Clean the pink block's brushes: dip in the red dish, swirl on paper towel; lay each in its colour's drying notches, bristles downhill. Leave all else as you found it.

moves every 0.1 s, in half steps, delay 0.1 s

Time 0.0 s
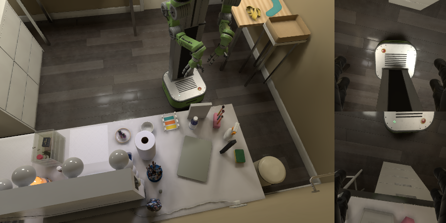C564 R560815484500600500593500536126t518426647i518574647m482574647r482426647e527779548 L611815514500600500407500464126t518574647i518426647m482426647r482574647e622779585

hold
R500494498494498501500 L499490496496502499500
R499484494483496506500 L499478488487506499500
R495470479475490515500e499510496 L500460473481508499500e500514490
R491454457471482524500 L500446457477510498500e496510476
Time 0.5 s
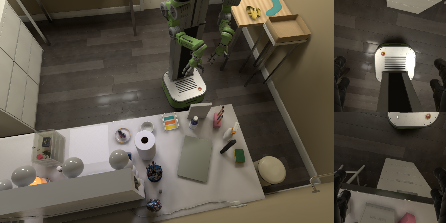C564 R560813482497600492592506538126t518426647i518574647m482574647r482426647e527780549 L611812512500600495406499466126t518574647i518426647m482426647r482574647e622779585

R485442432471474532500e522494464 L501432440472514497500e498500482
R480434412475464539500e533492449 L500420426468516496500e493496456
R472432404483458546500 L501414419466518494500
R464426404488454550500 L501408419463518493500
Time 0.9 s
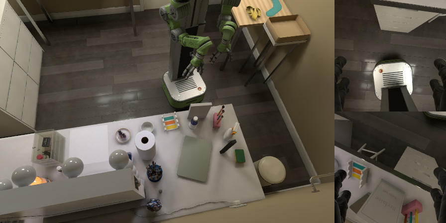C564 R555801467478593471578535553126t518426647i518574647m482574647r482426647e531780542 L611798498501597474403495477126t518574647i518426647m482426647r482574647e621779579

R456426408495452553500 L501406423463518491500
R448426416501452555500 L500404426461520491500
R442426426508450556500 L502404427459522492500
R436428434512450557500 L503402429455524493500
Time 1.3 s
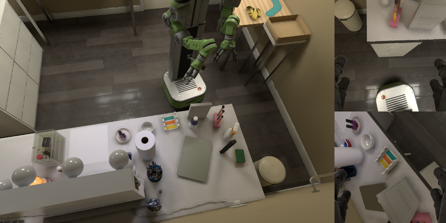C564 R545785447457580459538557573126t518426647i518574647m482574647r482426647e538775530 L611778481501586450400497492126t518574647i518426647m482426647r482574647e619778567

R428432442514452556500 L503402431455526493500
R421432450518452555500 L505404429455526493500
R415432455520452555500 L504408427461522493500
R408432461522452554500 L506410424468518498500
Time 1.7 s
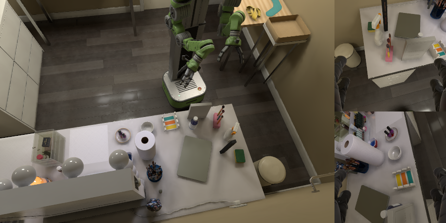C564 R530771435443566451488552585126t518426647i518574647m482574647r482426647e539773524 L612758464494568426401502510126t518574647i518426647m482426647r482574647e619779555

R404432464524452554500 L505418431477512500500
R401432467526454553500 L503430439484508502500
R410438471522458548500 L501444454
R422446476519464543500 L502458467494502501500
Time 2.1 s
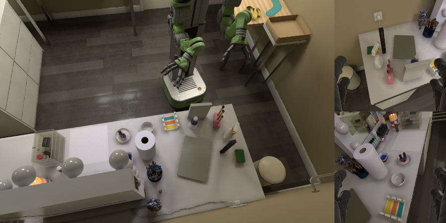C564 R510756427439554443445523580126t518426647i518574647m482574647r482426647e536772521 L613741450488557419402505518126t518574647i518426647m482426647r482574647e621773541

R441458480515472533500 L501474481
R461468483513480526500 L502488493
R479482491508488516500
R493490498502494508500
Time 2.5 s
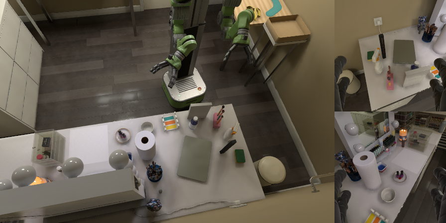C564 R499748422438548437429501570126t518426647i518574647m482574647r482426647e532771519 L613737446488556418402505518126t518574647i518426647m482426647r482574647e621768536

hold
hold
hold
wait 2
R500498506 L500498506
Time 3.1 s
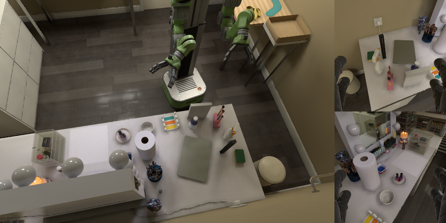C564 R499748422439547436428499569126t518426647i518574647m482574647r482426647e532771518 L613737446488556418402505518126t518574647i518426647m482426647r482574647e621768536

hold
hold
hold
hold
L515500511499500488500t500497500i500503500m500503500r500496500
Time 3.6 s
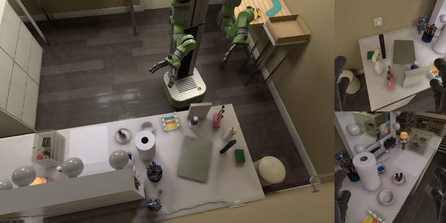C564 R498748423439547436428499569126t518426647i518574647m482574647r482426647e532771519 L613737446487556418402505518126t518574647i518426647m482426647r482574647e621769536

L528500522498500476500t500491500i500509500m500509500r500491500
L540504527493492465500t500488500i500512500m500512500r500488500
L548508529487484458500t500489500i500511500m500511500r500489500
L554512528480474451500t500492500i500511500m500511500r500489500
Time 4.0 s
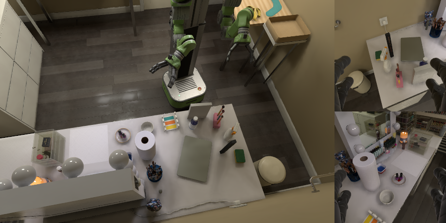C564 R499748422439547436428499569126t518426647i518574647m482574647r482426647e532771519 L618737449497555416403520516115t518566647i518434647m482434647r482566647e621770540

L558512527472470447500t500494500i500511500m500511500r500489500
L560512524469468444500t500495500i500511500m500511500r500489500
L562510524468468440500t500495500i500511500m500511500r500489500
R502498501 L562508524468470438500t500493500i500511500m500511500r500489500
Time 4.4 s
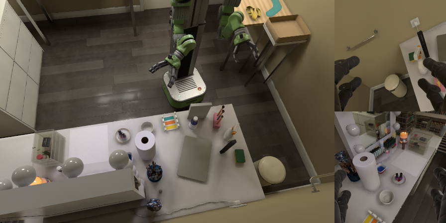C564 R498748423439547436428499569126t518426647i518574647m482574647r482426647e532771519 L631739454530534411416554492093t518556647i518447647m482447647r482552647e617782551

L564508523469474435500t500492500i500511500m500511500r500489500
L564504525473476433500t500491500i500512500m500512500r500488500
L565502527477478432500t500491500i500512500m500512500r500488500
L563502530481482431500t500491500i500512500m500512500r500488500
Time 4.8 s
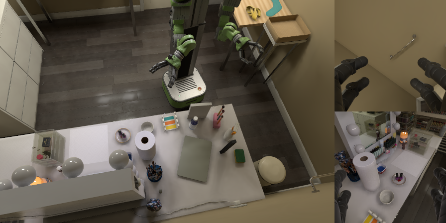C564 R499748422439547436428499569126t518426647i518574647m482574647r482426647e532771518 L645739458554497416451580465071t518548647i518460647m482460647r482540647e619796565

L564500532486484427500t500492500i500512500m500512500r500488500
L565498535492486426500t500489500i500512500m500512500r500488500
L565498537498490426500t500488500i500512500m500512500r500489500
L564496542504492427500t500488500i500506500m500506500r500494500
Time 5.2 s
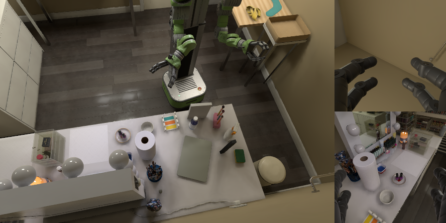C564 R499748422439547436428499569126t518426647i518574647m482574647r482426647e532771518 L658738465552461424500589454047t518537647i518474647m482474647r482526647e622803578

L565494546511492427500t500487500i500505500m500505500r500495500
L564490550517490430500t500496499i500506498m500506498r500494498
L563488554522490433500t500486495i500522491m500522491r500478491
L560486559528492437500t500496500i500501500m500501500r500499500
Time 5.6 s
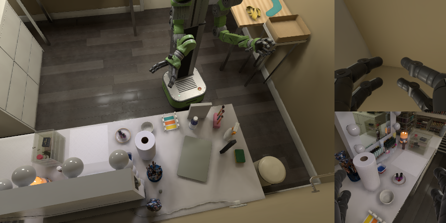C564 R499748422439547436428499569126t518426647i518574647m482574647r482426647e532771518 L671736473531444423547580462024t518522647i518482647m482482647r482518647e620805583

L557484564534490440500t500491498i500509497m500509497r500491497
L556482568539488443500t500502502i500489504m500489504r500511504
L556482575544486446500t500502501
L555482579549482449500
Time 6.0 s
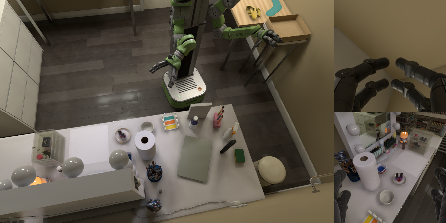C564 R499748422439547436428499569126t518426647i518574647m482574647r482426647e532771518 L682734486514454412580558482008t518515645i518491644m482491644r482509644e621803580

L554482583552478454500
Re500502500 L553482588553474458500e563462495
L551484590553472464500
L548484583546474470500
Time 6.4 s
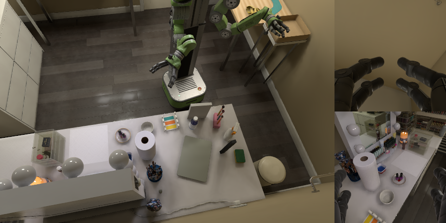C564 R499748422439547436428499569126t518426647i518574647m482574647r482426647e532771518 L694731503517483403595529512019t518518646i518483646m482482646r482518646e633798577

L542488570539474476500
L535490551528480481500
L528492536519484487500
L515494519511492493500
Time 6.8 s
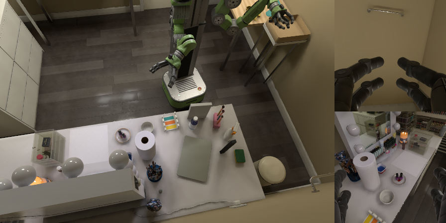C564 R499748423439547436428499569126t518426647i518574647m482574647r482426647e532771518 L704730518533506406594505533019t518518646i518483646m482482646r482518646e643791579

hold
hold
hold
hold
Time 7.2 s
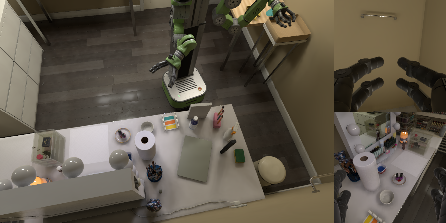C564 R499748422439547436428499569126t518426647i518574647m482574647r482426647e532771518 L706729520536509407593500537019t518518646i518483646m482482646r482518646e645790579

L499498502
hold
L498498500
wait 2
L497498503
hold
B500499500
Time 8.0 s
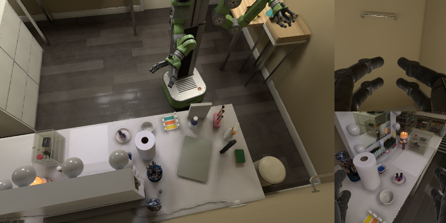C564 R499748422439547436428499569126t518426647i518574647m482574647r482426647e532771518 L706729520536509407593500536019t518518646i518483646m482482646r482518646e645790579

B502494499
B504488498
B507480496
B509474495
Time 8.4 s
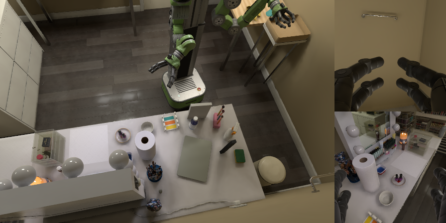C564 R497747421438546436428499569126t518426647i518574647m482574647r482426647e530771517 L704729518536509407593501536019t518518646i518483646m482482646r482518646e643790577

B511467494
B512462493
B514456492
B516451491
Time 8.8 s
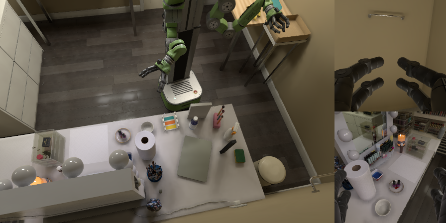C564 R481748412437547438429499571126t518426647i518574647m482574647r482426647e518771509 L691729505534509406594500534019t518518646i518483646m482482646r482518646e632790568

B517446491
B518441490
B520437489
R492502500500500500500 B521435488
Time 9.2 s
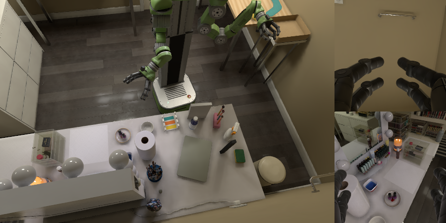C564 R458747400435546439431499573126t518426647i518574647m482574647r482426647e498771496 L670729487532509406595500532019t518518646i518483646m482482646r482518646e614790552

B522433487
B522430487
B523429487
B523428487
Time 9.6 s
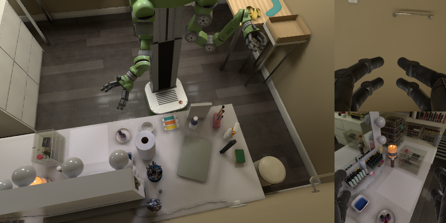C564 R428748385433546442434499575126t518426647i518574647m482574647r482426647e472771480 L643729464528509404596500528019t518518646i518483646m482482646r482518646e590790531

B523428487
B522429488
B522431488
B522432488
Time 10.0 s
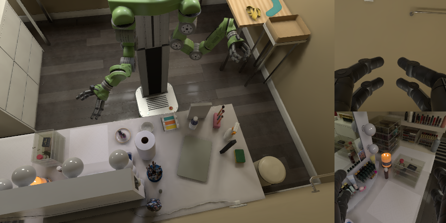C564 R396748371431547444437499577126t518426647i518574647m482574647r482426647e444771464 L613729442525509404597500525019t518518646i518483646m482482646r482518646e564790511

B521434488
B519439489
B518443489
R503496505 B517446490
